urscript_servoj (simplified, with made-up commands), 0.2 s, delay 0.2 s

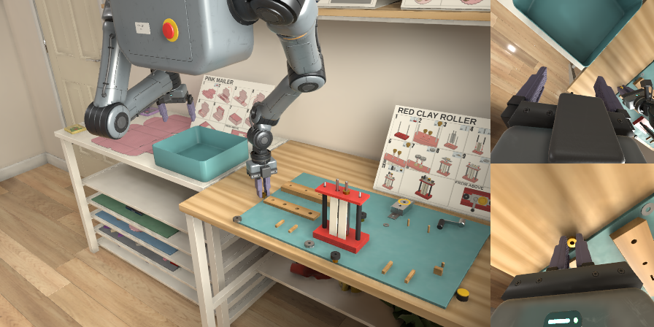R joints 49 -12 -118 48 -51 -19 -87, 328 73 21, 0 0 -100, 87 -49 0, 17. L joints -31 -4 14 137 41 -91 -24, 255 382 267, 23 12 -97, 49 -87 2, 94. Torso joints 724. Base. Camera -712 -811 783, 66 61 -43, 65 -76 -7
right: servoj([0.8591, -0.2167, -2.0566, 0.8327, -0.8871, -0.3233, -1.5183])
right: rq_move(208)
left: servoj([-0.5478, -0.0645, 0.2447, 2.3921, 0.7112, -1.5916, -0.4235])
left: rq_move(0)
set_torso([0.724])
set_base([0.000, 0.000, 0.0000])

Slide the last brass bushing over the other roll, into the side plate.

right: servoj([0.9262, -0.1350, -2.0262, 1.0267, -0.9420, -0.3733, -1.4541])
right: rq_move(255)
left: servoj([-0.5485, -0.0645, 0.2430, 2.3921, 0.7110, -1.5908, -0.4220])
set_base([0.000, 0.000, -0.0003])
